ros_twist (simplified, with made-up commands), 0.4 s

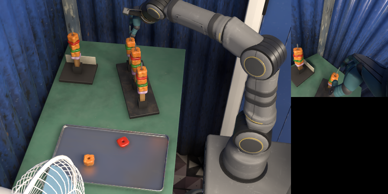R 455 -269 1000, 40 6 -91, 17 -99 0, 27, tips 13 12 90, 13 67 92, 6 36 62. Base. Camera 260 753 1814, 10 -67 -74, -99 -14 0

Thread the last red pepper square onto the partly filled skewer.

twist: {linear: {x: -0.027, y: 0.240, z: -0.014}, angular: {x: 0.01, y: 0.01, z: 0.23}}
gripper: {position: 0.027}
thumb: {thumb_x: 0.000, thumb_y: 0.000, thumb_z: 0.000}
index: {index_x: 0.000, index_y: 0.000, index_z: 0.000}
middle: {middle_x: 0.000, middle_y: 0.000, middle_z: 0.000}
cmd_vel: {linear: {x: 0.000, y: 0.000}, angular: {z: 0.000}}
